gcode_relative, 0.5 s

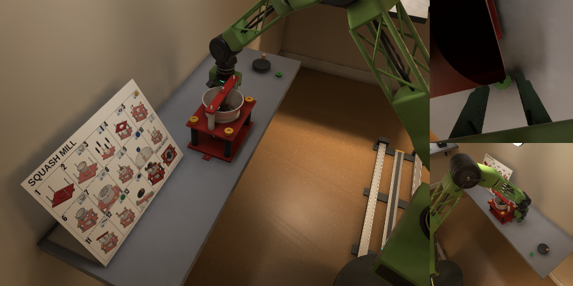R 892 27 10, 0 0 -100, 97 26 0, 41. Base. Camera 247 839 855, 45 -53 -72, -76 -66 1

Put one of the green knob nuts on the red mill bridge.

G91 G1 X-0.4 Y0.6 Z-4.8 A0.0 B0.0 C0.0 S1.2
